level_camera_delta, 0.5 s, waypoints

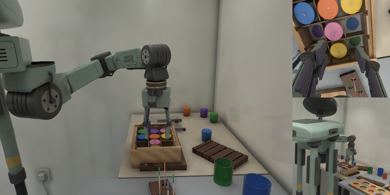R 27 285 610, 0 100 0, 98 0 -22, 51. Base. Camera 386, -1 26 97, 100 4 0

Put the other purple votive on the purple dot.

R606500669500501500500 B500500500
